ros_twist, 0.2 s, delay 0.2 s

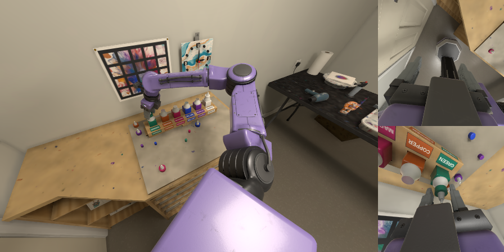R 572 -325 1015, 30 9 -95, -29 96 0, 43. L 360 201 1229, 0 0 -100, 0 -100 0, 94. Base. Head -52 48. Camera 98 -62 1478, 41 -52 -75, -79 -62 0

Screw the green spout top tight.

right_twist: {linear: {x: 0.005, y: 0.001, z: -0.002}, angular: {x: -0.24, y: 0.51, z: 0.59}}
right_gripper: {position: 0.043}
left_twist: {linear: {x: 0.000, y: 0.000, z: 0.000}, angular: {x: 0.00, y: 0.00, z: 0.00}}
left_gripper: {position: 0.094}
cmd_vel: {linear: {x: 0.000, y: 0.000}, angular: {z: 0.00}}
head: {pan: 0.00, tilt: 0.00}
